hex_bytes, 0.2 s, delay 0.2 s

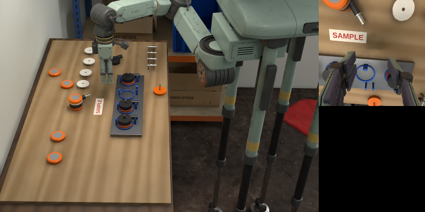R -175 1020 1512, 1 100 -1, -8 1 100, 58. Base. Camera 1932, 1 61 79, 100 -2 0

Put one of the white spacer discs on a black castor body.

94AA028057F87FD82A835800800800
